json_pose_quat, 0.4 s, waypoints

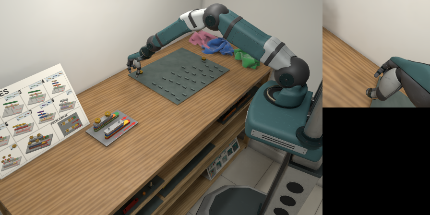R 788 -81 91, 5 10 -99, 96 -28 2, 23, tips 15 20 124, 15 73 126, 6 43 74. Base. Camera 62 982 924, 36 -68 -64, -87 -48 3
{"arm": {"position": [0.788, -0.081, 0.091], "rotation": [0.027, -0.798, -0.600, -0.049], "gripper": 0.023, "thumb": [0.015, 0.020, 0.124], "index": [0.015, 0.073, 0.126], "middle": [0.006, 0.043, 0.074]}, "base": [0.000, 0.000, 0.000]}

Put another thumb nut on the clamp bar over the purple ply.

{"arm": {"position": [0.816, -0.226, 0.089], "rotation": [-0.001, -0.807, -0.590, -0.001], "thumb": [0.016, 0.020, 0.124], "middle": [0.006, 0.044, 0.074]}, "base": [0.000, 0.000, 0.001]}
